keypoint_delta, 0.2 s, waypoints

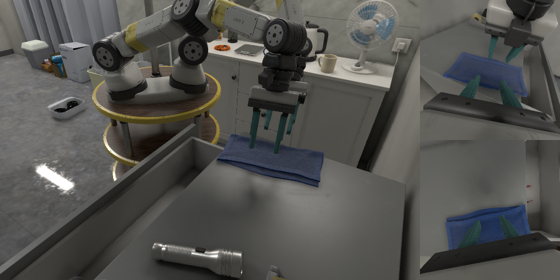R 140 412 578, -11 95 -27, -94 -2 33, 51. L 195 416 675, -29 60 -74, -94 -3 34, 52. Camera 654, 0 56 83, 100 0 0

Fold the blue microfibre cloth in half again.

R502500493501503504504504511 L494500497498503506496500501
